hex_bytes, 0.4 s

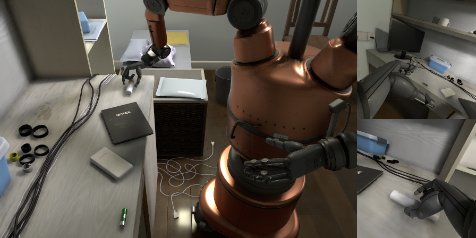R -215 655 1060, -20 78 -59, -97 -25 0, 25, tips 13 14 104, 13 65 105, 5 36 63, -8 34 56. L 173 410 394, -73 37 57, 63 3 78, 81, tips 13 10 103, 18 -89 104, 3 -89 105, -11 -90 102. Camera 680, 0 63 78, 100 -1 0

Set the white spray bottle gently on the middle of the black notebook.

7D67EA839800800800B19800800800800800800800800800800800800800800800800800800000800800800800800800800800800800800800
